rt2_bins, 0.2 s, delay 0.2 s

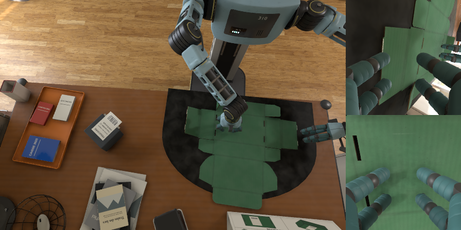R 519 -24 33, -1 11 -99, 1 99 11, 30, tips 19 -23 131, 19 23 131, -19 23 131, -19 -23 131. L 526 308 55, 16 -81 -57, 12 -56 82, 30, tips 19 23 131, 19 -23 131, -19 -23 131, -19 23 131. Base. Camera 836 -219 980, -34 -6 -94, -13 99 -2

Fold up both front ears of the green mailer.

0 128 128 128 128 128 128 186 128 128 128 128 128 128 128 128 128 128 128 128 128 128 128 128 128 128 187 128 128 128 128 128 128 128 128 128 128 128 128 128 128 128
